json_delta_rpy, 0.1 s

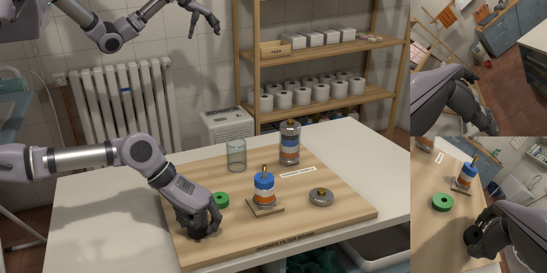R 324 -384 48, 0 0 -100, 87 -50 0, 47, tips 15 15 124, 23 78 126, 5 77 126, -11 40 66, -27 38 59. L 592 425 295, 0 0 -100, -100 0 0, 96, tips 15 12 123, 26 -105 124, 5 -106 125, -16 -106 122, -40 -102 103. Base. Camera 212 -986 593, 21 86 -47, 96 -28 -8

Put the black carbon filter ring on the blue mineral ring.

{"right": {"grip": 0.41, "thumb": {"thumb_x": 0.0, "thumb_y": -2.0, "thumb_z": 0.0}, "index": {"index_x": -0.1, "index_y": -1.9, "index_z": 0.0}, "middle": {"middle_x": 0.0, "middle_y": -1.8, "middle_z": 0.0}}}
